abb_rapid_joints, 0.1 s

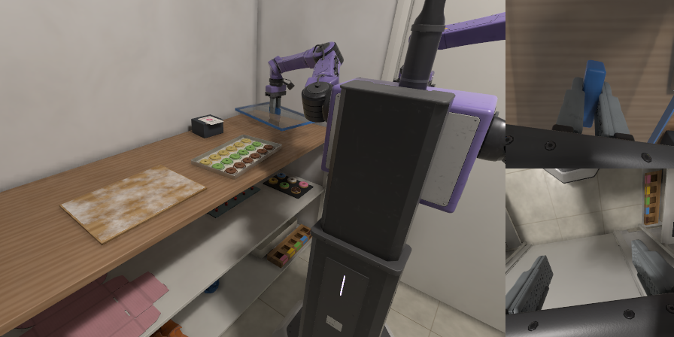R joints 144 8 69 100 116 90 -132, 355 56 267, 0 0 -100, 0 100 0, 94. L joints 113 16 -67 66 83 -89 28, 442 661 121, 1 0 -100, -97 25 -1, 18. Torso joints 691. Base. Camera -746 -149 534, 69 55 -46, 63 -78 2
T_ROB_R: MoveAbsJ [144.1,7.7,68.9,99.9,116.1,90.2,-132.2], vmax, fine, tool0;
T_ROB_R: g_MoveTo 94.0;
T_ROB_L: MoveAbsJ [113.3,16.5,-67.3,66.1,82.9,-88.5,28.0], vmax, fine, tool0;
T_ROB_L: g_MoveTo 17.8;
Set_torso [691.0];
Set_base [0.0,0.0,0.0];

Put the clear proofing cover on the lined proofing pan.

T_ROB_R: MoveAbsJ [144.1,7.7,68.9,100.0,116.1,90.1,-132.1], vmax, fine, tool0;
T_ROB_L: MoveAbsJ [118.6,11.8,-70.5,82.0,81.5,-85.0,3.2], vmax, fine, tool0;
T_ROB_L: g_MoveTo 11.8;
Set_base [-0.2,0.0,0.0];
